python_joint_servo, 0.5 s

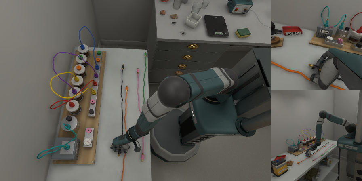R joints -26 57 117 -35 47, 512 262 0, 0 49 -87, 98 -17 -10, 2, tips 18 34 106, 19 57 108, 7 44 65. Torso joints 747. Base. Camera 477 358 994, -5 -44 -90, -100 -1 6
arm.servo_j([-0.458, 0.994, 2.050, -0.618, 0.826])
arm.gripper.move(0.002)
arm.move_thumb(0.018, 0.034, 0.106)
arm.move_index(0.019, 0.057, 0.108)
arm.move_middle(0.007, 0.044, 0.065)
torso.move(0.747)
base.move(0.000, 0.000, 0.000)

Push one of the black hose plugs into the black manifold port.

arm.servo_j([-0.388, 0.735, 2.193, -0.597, 0.484])
arm.gripper.move(0.000)
arm.move_thumb(0.018, 0.040, 0.103)
arm.move_index(0.019, 0.050, 0.104)
arm.move_middle(0.007, 0.045, 0.063)
